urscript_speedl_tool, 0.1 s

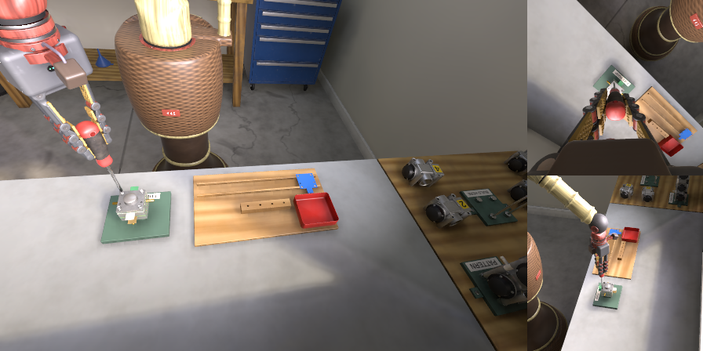R -271 346 332, 1 100 3, 57 -3 82, 31. Camera 601, 10 77 63, 99 -13 0

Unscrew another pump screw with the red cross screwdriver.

speedl(in_tool([0.001, 0.002, -0.003, 0.02, -0.05, 1.18]), a=5)
rq_move(213)
